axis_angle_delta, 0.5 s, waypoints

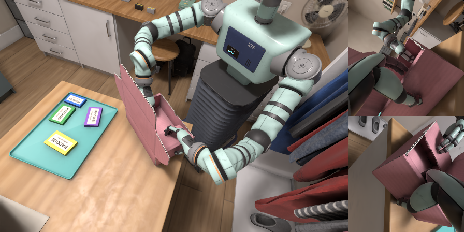R 570 -69 855, 18 -16 -97, 17 98 -13, 4, tips 13 32 103, 18 47 103, 5 49 103. L 586 130 898, 17 -41 -90, 15 91 -38, 57, tips 11 -5 105, 17 -74 106, 4 -76 105. Base. Camera 821 302 1439, -46 -38 -80, -77 62 14

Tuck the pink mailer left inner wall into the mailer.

right position: 0.0 -0.1 -0.8; rotation: -0.97 0.11 -0.20 2.3; gripper: 0.0; thumb: 0.4 2.8 -1.5; index: -0.1 -1.7 -0.7; middle: 0.0 -0.6 -0.3
left position: 0.3 0.5 -2.7; rotation: 0.98 -0.05 0.21 12.8; gripper: 4.5; thumb: 0.2 -0.6 0.0; index: 0.1 0.7 0.0; middle: 0.0 0.4 0.0
